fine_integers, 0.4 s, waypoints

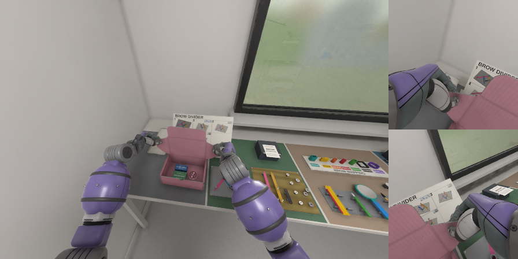R 575 -81 171, 57 52 -63, 67 -74 0, 2, tips 16 40 122, 21 54 123, 4 59 125, -13 65 121. L 614 194 173, 42 -66 -63, -85 -53 0, 2, tips 15 -40 121, 21 -55 124, 4 -61 125, -13 -66 121. Base. Camera 153 3 635, 77 3 -64, 3 -100 0
57537,-8130,17130,-24150,-9365,-11438,223,1574,3953,12183,2102,5405,12318,401,5947,12465,-1287,6487,12119,61363,19361,17251,21981,-12187,10524,224,1544,-4049,12146,2114,-5472,12377,380,-6073,12471,-1298,-6587,12107,0,0,0

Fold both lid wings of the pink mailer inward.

54944,-4308,17097,-25092,-7836,-11885,48,1666,4473,12044,2004,5084,12279,400,5537,12363,-1260,6318,12100,57859,16390,17167,23038,-10803,10977,0,1685,-4627,12051,2017,-5111,12242,462,-5504,12296,-1247,-6380,12089,-2,-1,0
